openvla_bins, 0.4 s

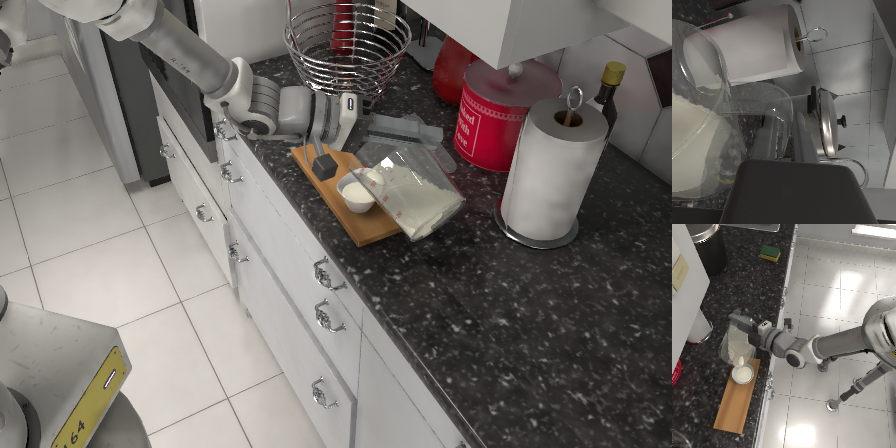R 131 -119 866, 97 13 22, 26 -43 -87, 10. Camera 1649, 1 -71 -71

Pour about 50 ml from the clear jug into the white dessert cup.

119 113 129 107 139 117 1
